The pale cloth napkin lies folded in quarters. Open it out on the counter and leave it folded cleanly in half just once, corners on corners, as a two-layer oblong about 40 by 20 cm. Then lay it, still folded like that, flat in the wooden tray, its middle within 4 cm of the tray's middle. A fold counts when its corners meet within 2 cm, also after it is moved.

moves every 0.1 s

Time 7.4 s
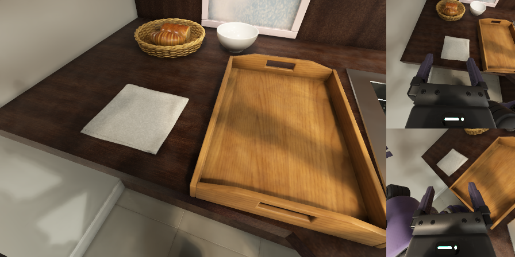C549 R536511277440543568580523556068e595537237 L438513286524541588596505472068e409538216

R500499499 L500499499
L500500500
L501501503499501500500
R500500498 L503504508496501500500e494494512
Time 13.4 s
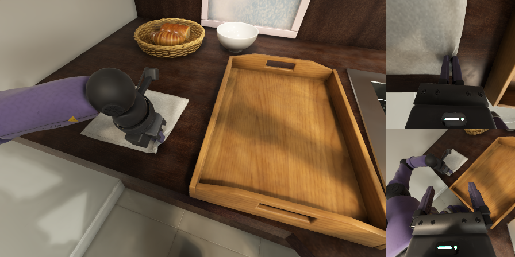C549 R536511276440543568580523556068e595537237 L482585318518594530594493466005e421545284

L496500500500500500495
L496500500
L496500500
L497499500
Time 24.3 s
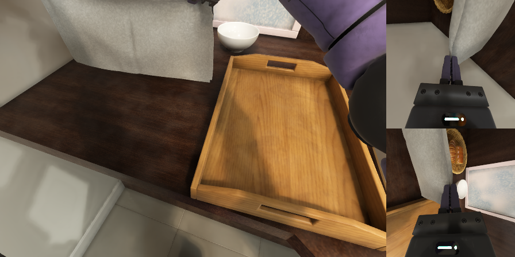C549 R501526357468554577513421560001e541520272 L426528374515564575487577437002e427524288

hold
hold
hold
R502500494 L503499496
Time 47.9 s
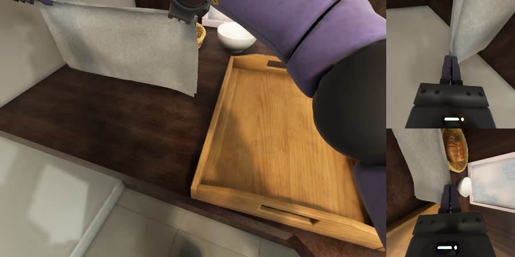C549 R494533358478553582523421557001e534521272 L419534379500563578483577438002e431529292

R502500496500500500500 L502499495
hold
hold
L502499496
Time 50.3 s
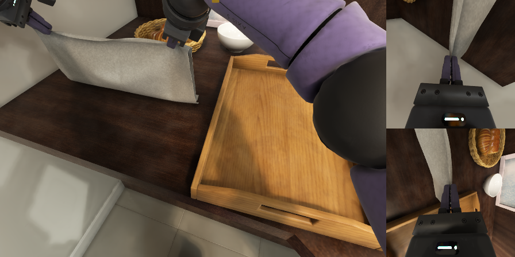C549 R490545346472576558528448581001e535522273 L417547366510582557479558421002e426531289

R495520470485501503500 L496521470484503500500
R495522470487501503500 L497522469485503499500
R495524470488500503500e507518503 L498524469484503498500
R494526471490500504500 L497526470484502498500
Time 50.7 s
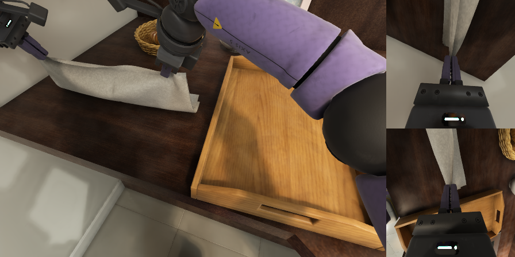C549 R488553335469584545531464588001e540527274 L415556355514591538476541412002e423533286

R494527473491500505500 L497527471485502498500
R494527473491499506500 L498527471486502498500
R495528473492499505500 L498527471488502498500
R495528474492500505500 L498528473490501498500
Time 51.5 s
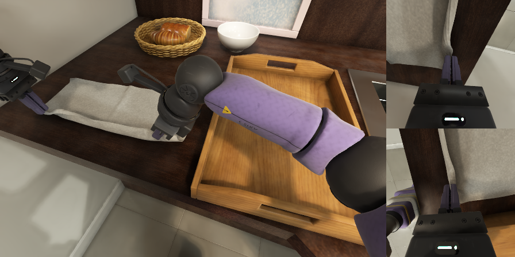C549 R482580314455587521533494594001e549545272 L411581334518598501474506404002e416540278

R498517487494500503500 L499516486493500501500
R499510491496500502500 L500510490496500501500
R500505495 L501504493
L501501496499500500500
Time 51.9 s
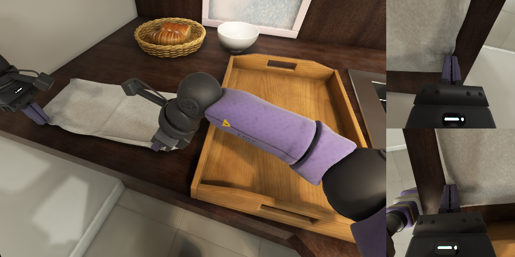C549 R481584312453587517533500594001e550549272 L411585331517598496474501403002e415541277

hold
hold
R500499496500500500511
R499498494500500500521
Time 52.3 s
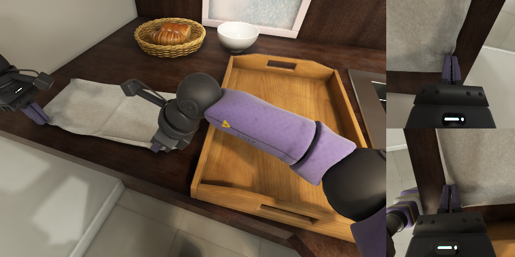C549 R481584311453587517533500594011e550549272 L410585331518598495474500403002e416541278

R500498494
R500498494500500500513
R499499494
R499498495500500500503
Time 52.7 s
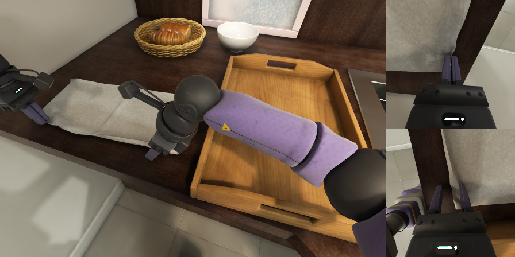C549 R480583309453587517533500594034e550549272 L410585331518598495474500403002e416541278

R500494496
R501490497
R501486498500501502500
R501482499501503503500
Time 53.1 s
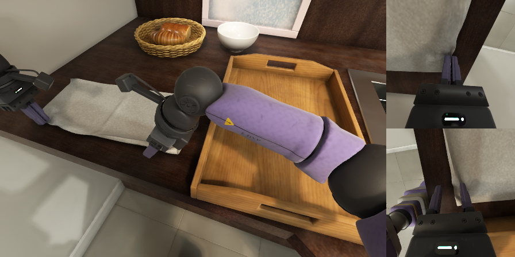C549 R480579309452586517535501594034e551548272 L410585331518598495474500403002e416541278

R503484499502506506500
R503488498502508510500
R503492498502508510500
R503495499501506507500
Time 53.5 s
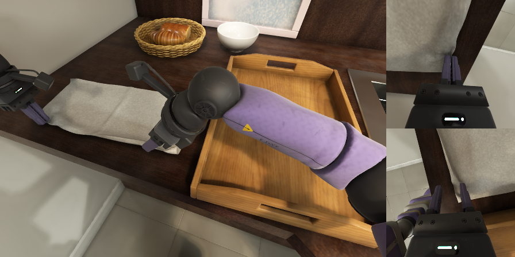C549 R482574309444579525544503590034e556549270 L410585331518598495474500403002e416541278

R501497499500503504500
R500499498
hold
hold
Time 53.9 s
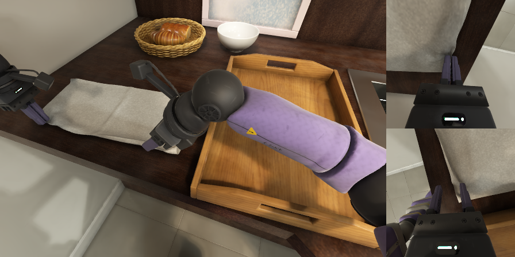C549 R482574309443578526546504589034e557550270 L410585331518598495474500403002e416541278

R498502501500498497500
R494505503499496494500
R490508505499493491500
R489510507498491490500
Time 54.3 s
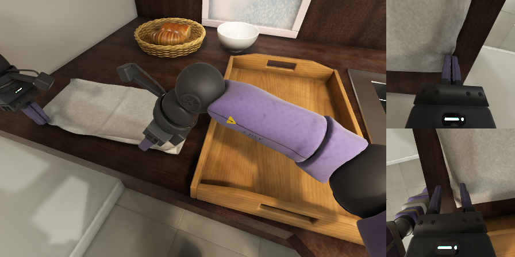C549 R478577311449584520539501592034e551548272 L410585331517598496474500403002e416541278

R490511506498492491500
R492511504499494493500
R496511501500497496500
R499510499500499498500
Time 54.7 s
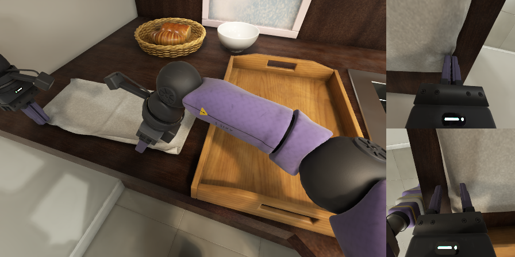C549 R475582313456588515532500595034e542546273 L411585331518598495474500403002e416541278

R501508499
R501506499
R501503498
hold
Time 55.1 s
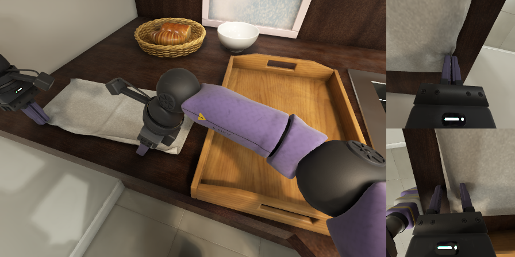C549 R475585313456589515532500595034e542547273 L411585331517598495474500403002e416541278

hold
R501499498500500500491
hold
hold
hold
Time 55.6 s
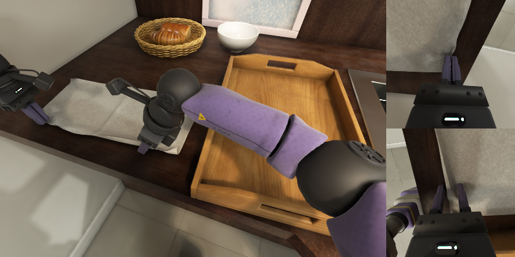C549 R475585313456589515531500595025e542547273 L411585331517598495474500403002e416541278

R500499498500500500493
hold
hold
R501500499501500501491
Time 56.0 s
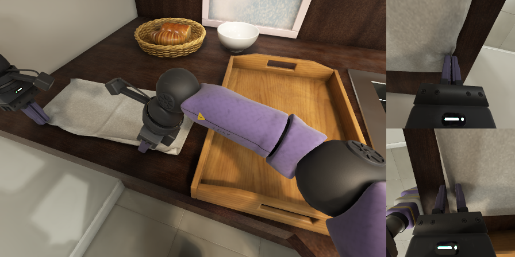C549 R475585313456589514531500595018e541547273 L411585331518598495474500403002e416541278

R501500499501500501491
R501499498500500500500
hold
R501499498
R501499498500500500495
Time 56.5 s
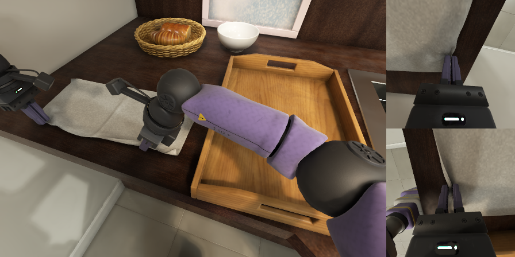C549 R475585313455588515531500595009e542547273 L411585331518598495474500403002e416541278

R501499498500500500495
hold
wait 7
R501498498
R501494498
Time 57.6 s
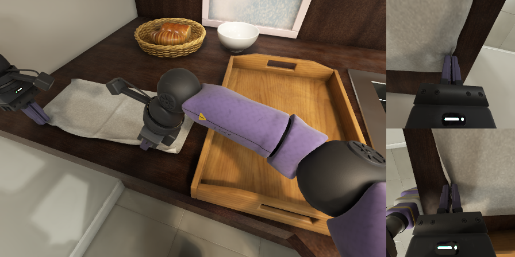C549 R475584313455588515531500595002e542547273 L411585331518598495474500403002e416541278

R501491498
R500489498 L501499497
R500489498
R501491498
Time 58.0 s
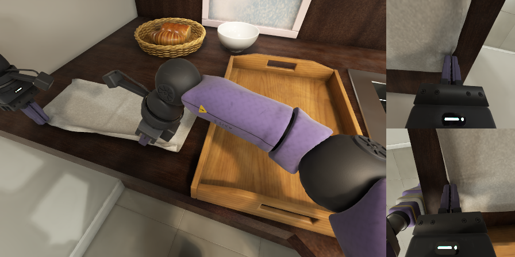C549 R475581313456588515532500595002e542545273 L410585331517598495474500403002e416541278

R501493498
hold
hold
hold
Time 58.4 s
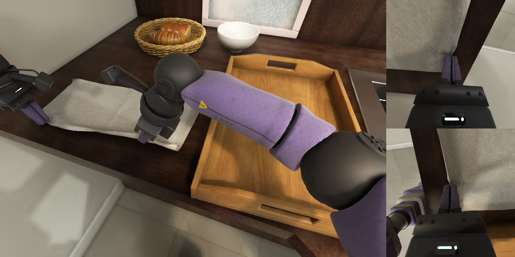C549 R475579313456588515531500595002e542544273 L411585331517598496474500403002e416541278

R502497500501500499500 L502495499502500501500
R502493501502500499500 L502490500503500501500
R503488503503500498500 L502482502504500502500
R504484505505500496500 L503474505506500502500
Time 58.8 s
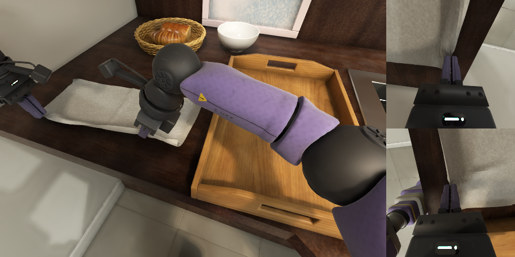C549 R476575315458589518531496595002e542542274 L411579333515599500474504404002e415540277

R506479509506500496500 L506470508508500502500
R507475512507500497500 L507468511508500501500
R508470516508500497500 L508466515509500499500
R510467519509500497500 L511465518509500498500
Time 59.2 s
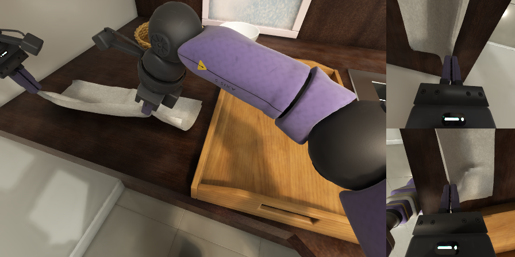C549 R479564322463589527531484594002e540535274 L414565339515598513474517405002e417537279

R510466520509500497500 L512466520510500498500
R511467522510500498500 L512467522511499498500
R511469524513500498500 L512469524514499498500
R513471525515499499500 L513471526517499498500
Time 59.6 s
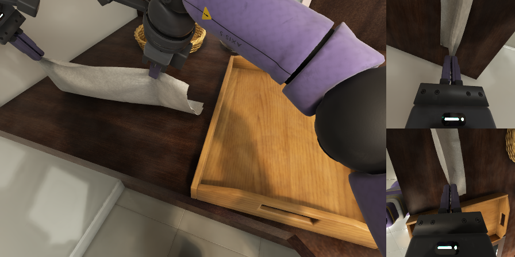C549 R483551331466585540530470591002e538526274 L418553349518594528475532408002e423532286

R513472526516498499500 L513472527518499497500
R513473527516498499500 L513473527519499497500
R512475526517499499500 L512475527518498498500
R512479524518499498500 L511478526517498499500
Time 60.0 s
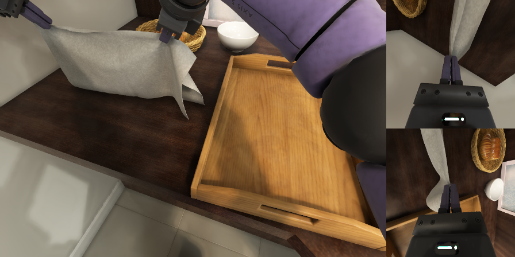C549 R488538346466572560526446580002e536521273 L423540364521581554479558421002e427528289

R512484523518499497500 L511483523516498500500
R510488521518499496500 L509487521514497500500
R508491518517500495500 L508490519513496500500
R508492515516500495500 L508492516511496501500
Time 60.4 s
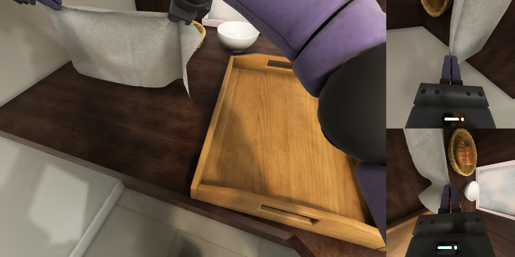C549 R492533356469557576521426564002e535521272 L427535374517569570483573433002e430528291

R507494510512500496500 L505494511508497501500
R505497504508500498500 L504496506506498500500
R502499500504500499500 L503498501
R501499497
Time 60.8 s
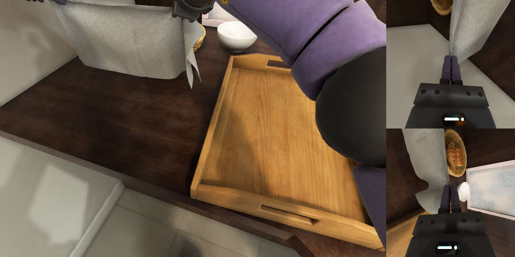C549 R493532359471550581518419556002e535522273 L428533377515564575484577438002e431529292

R501499495501500500500
hold
hold
hold
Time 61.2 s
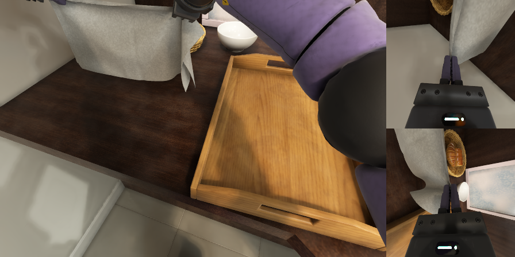C549 R493532359471550582518419556002e536522273 L428533377515564575484577438002e431529292

hold
R502500495
R502500494
hold
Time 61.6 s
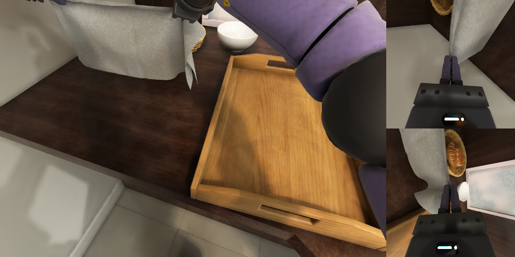C549 R494532359471550582518419556002e537522273 L428533377515564575484577438002e431529292

R501500495
hold
hold
hold
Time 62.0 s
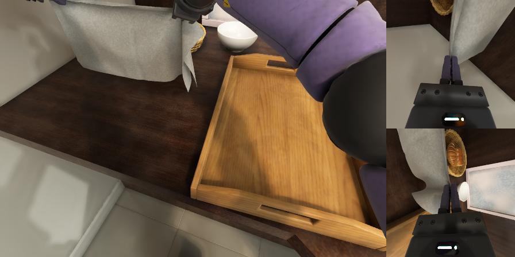C549 R494532359471550582518419556002e537522273 L428533377515564575484577438002e431529292

hold
hold
hold
hold
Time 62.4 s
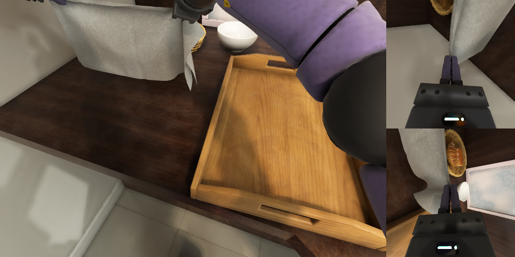C549 R494532359471550582518419556002e537522273 L428533377515564575484577438002e431529292

hold
hold
hold
hold
hold
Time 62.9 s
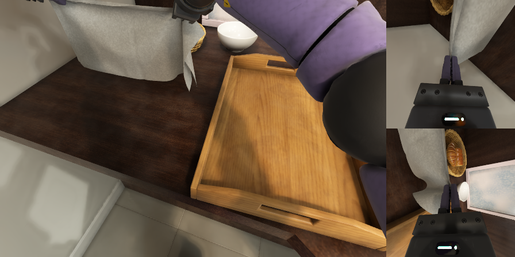C549 R494532359471550582518419556002e537522273 L428533377515564575484577438002e431529292

hold
hold
R505499495499501500500 L505499496499500501500
R509499494497501500500 L509499495497500501500
R514499493495502501500 L514499494496500501500
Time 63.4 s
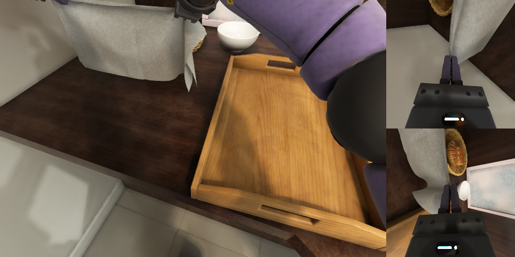C549 R495532358472552581519420557002e538522273 L430533377515566574483575436002e432528292

R517500493493502501500 L516499493494500502500
R517501492493502501500 L517500492494501502500
R516502492493501501500 L516502492494501500500
R511505492493499502500 L512506493495503498500
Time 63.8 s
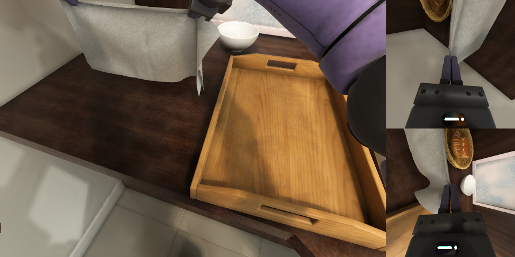C549 R502533357473560576521427565002e541521273 L436534375514572567481569430002e435527294

R505509492494499504500 L507510493496504497500
R500513490493500503500 L501513490494502499500
R495515486491500502500 L495515486490500503500
R491516481488501502500 L490517482488498506500
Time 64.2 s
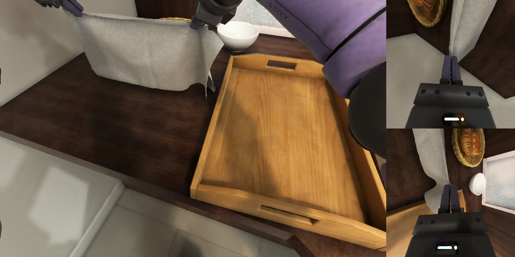C549 R502538353469567568524436573002e542522273 L436539372517579559479561424002e435527294

R489517479486502503500 L489517478487498506500
R487518477486501503500 L488518476487500503500
R486519475486501503500 L487519475489502500500
R485520475488501501500 L487521475490502499500e492511496
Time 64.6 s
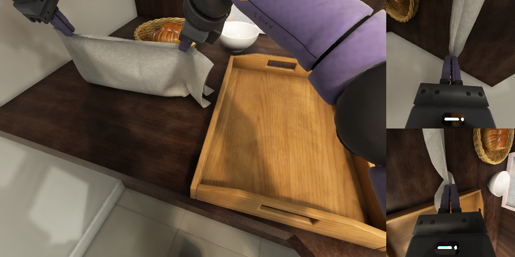C549 R496546345468578553528454584002e540524273 L430547364512589544477545414002e431530292

R485521475490501500500 L487522474491502498500e490513495
R485523476491501500500 L487523475492501499500
R485523476492501501500 L486523475492501500500
R485524476492500502500 L485524476492501501500
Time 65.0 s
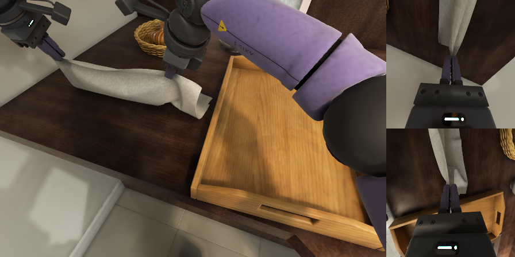C549 R488557336468585543530466589002e541528274 L424558354514594531475534409002e424536287

R485524477492500503500 L485524477492500502500
R484524479492500503500 L485525478491500502500
R485524480492500503500 L486525479491500502500
R486525480491500503500 L486525480492500503500
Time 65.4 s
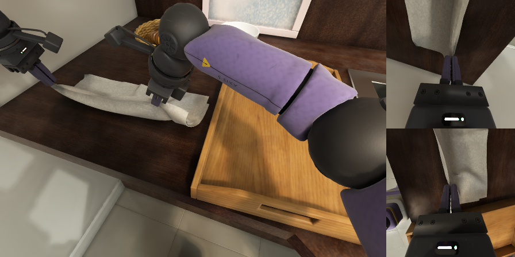C549 R481568327464588532531479593002e540535274 L417569345512597519474521406002e420539282

R486525481491500503500 L486525480492500503500
R486525482491500503500 L487525481491500503500
R487523482491500503500 L487523482490500503500
R488520485492499503500 L488520484492500502500
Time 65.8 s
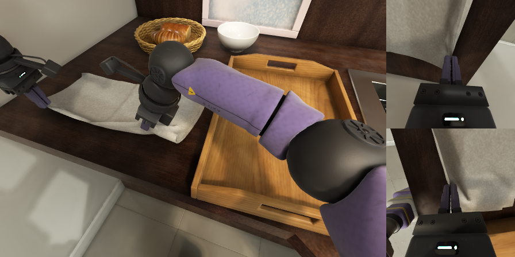C549 R475579320461590520532493595002e536541274 L410580338507600506474507404002e418541280

R489516488494499502500 L489516487494500502500
R492509491497500501500 L492510491496500501500
R495504494 L496504494498500501500
R498501497499500500500 L499501495
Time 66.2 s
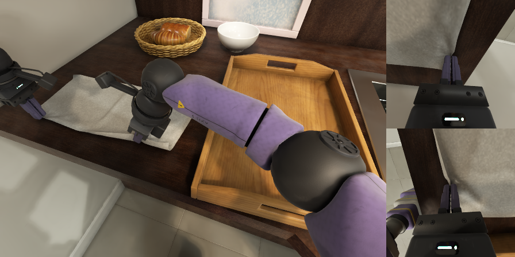C549 R470584317459590514532499595002e533544273 L406585335506600499474501404002e419542281

hold
hold
L501501498
hold
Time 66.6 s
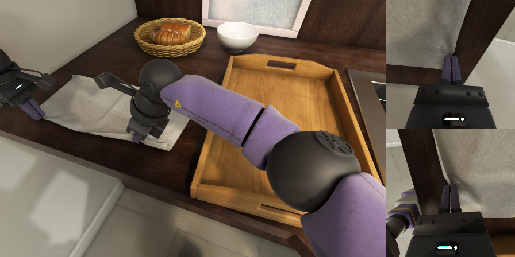C549 R470584317459590513531500595002e532544273 L405585335506600499474501404002e418542281

hold
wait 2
R501499499
R501499500
hold
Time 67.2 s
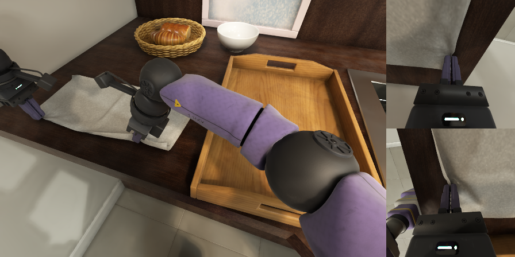C549 R470584318459590513531500595002e531544273 L405585335506600499474501404002e419542281

hold
hold
R500498497501500500509
R500498495501500500518
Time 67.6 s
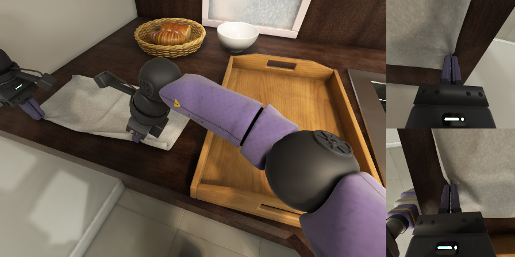C549 R470584318459590514531500595004e531543273 L405585335506600499474501404002e419542281

R500499495
R500499495500500501516
R501498495
R501497495500500500500
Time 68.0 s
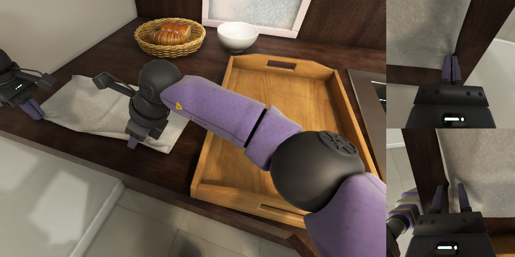C549 R470584316458590514531500595028e533544273 L405585335506600499474501404002e419542281

R500494496
R500490497
R501485498
R503481498499500499503
